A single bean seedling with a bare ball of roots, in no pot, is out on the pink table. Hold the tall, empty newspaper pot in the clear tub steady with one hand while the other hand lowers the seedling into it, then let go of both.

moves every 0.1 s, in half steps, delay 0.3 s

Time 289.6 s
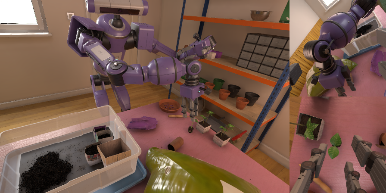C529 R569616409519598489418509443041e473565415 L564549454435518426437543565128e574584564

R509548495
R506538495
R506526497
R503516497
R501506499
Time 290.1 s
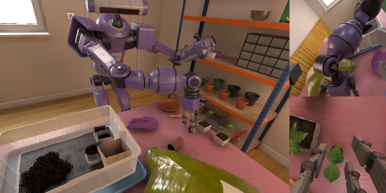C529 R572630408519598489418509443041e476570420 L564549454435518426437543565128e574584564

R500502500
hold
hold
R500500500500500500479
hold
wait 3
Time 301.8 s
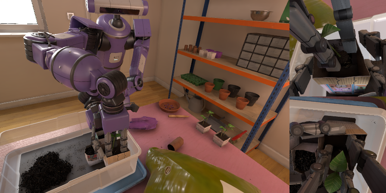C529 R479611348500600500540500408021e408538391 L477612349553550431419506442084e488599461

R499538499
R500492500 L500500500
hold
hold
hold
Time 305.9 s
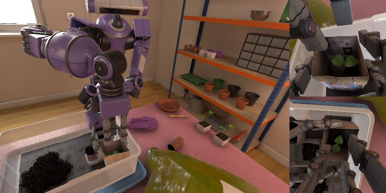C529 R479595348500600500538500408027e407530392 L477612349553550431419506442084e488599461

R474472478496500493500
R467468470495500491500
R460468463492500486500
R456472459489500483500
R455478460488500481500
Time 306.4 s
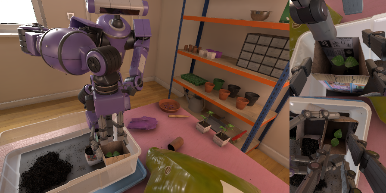C529 R475590344504600498538497408027e402528393 L477612349553550431419506442104e488599461

R460484463488500478500 L499498501
R463488466488502478500 L497490506
R463490466488500478500 L491478511
R463490466488500478500 L485464519
R465492467487500480500 L482454528497502500500e503506506
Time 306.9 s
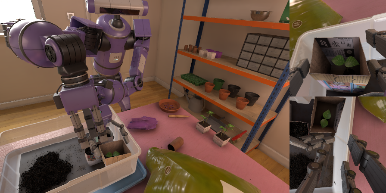C529 R464584333522597488536480409027e385528397 L477612349553550431419506442104e488599461

R469492472489500483500 L481446539490510498500e519522518
R476494476492500486500 L484444547485516495500e531536528
R484494482493500490500 L488448552482520492500e540542534
R488498490496500493500 L489452553480522494500e548540537
R495498494 L498454554480522494500e555536539
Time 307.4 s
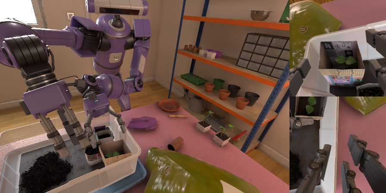C529 R454581324539589478531465412027e374528402 L472600357549546426416504447104e492604465

R497500497499502499500 L505458555480522494500e559534541
L511466550483518494500e556528538
L511472542486514494500
L509480530490512495500
L506488519494508497500
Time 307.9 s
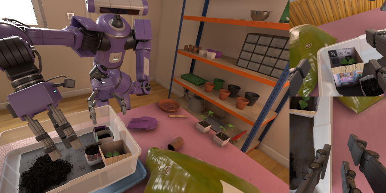C529 R452581322543587475528461413027e372528403 L471587372534529410406501465104e506613476

L504494510496504498500
hold
hold
hold
hold
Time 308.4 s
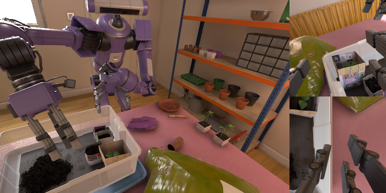C529 R452581322543587475528461413027e372528403 L473583378527521406404501473104e512616480

hold
hold
hold
hold
hold
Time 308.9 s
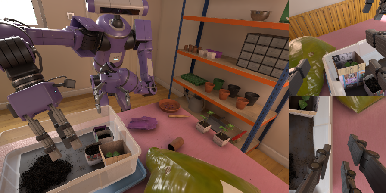C529 R452581322543587475528461413027e372528403 L473583378527521406404501473104e512616480

hold
hold
hold
hold
hold
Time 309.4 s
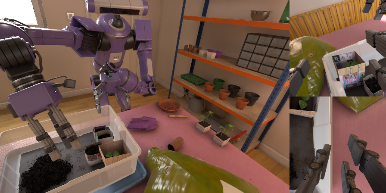C529 R452581322543587475528461413027e372528403 L473583378527521406404501473104e512616480

done
